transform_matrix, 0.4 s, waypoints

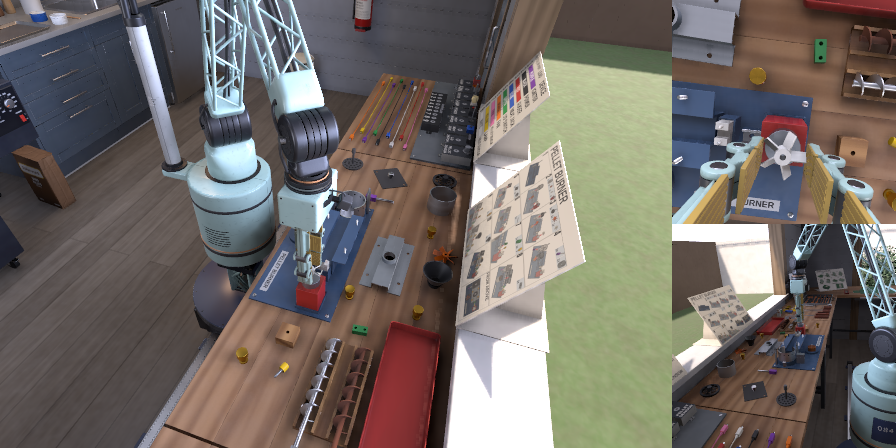R -430 -468 141, 0 0 -100, -100 2 0, 48. Base. Camera -1009 -691 823, 72 20 -66, 30 -95 3
matrix: -0.018 -1.000 0.003 -0.430 -1.000 0.018 0.000 -0.468 0.000 -0.003 -1.000 0.141; gripper: 0.048
base: 0.000 0.000 0.000

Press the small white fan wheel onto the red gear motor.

matrix: -0.018 -1.000 0.002 -0.430 -1.000 0.018 0.001 -0.468 -0.001 -0.002 -1.000 0.130; gripper: 0.038
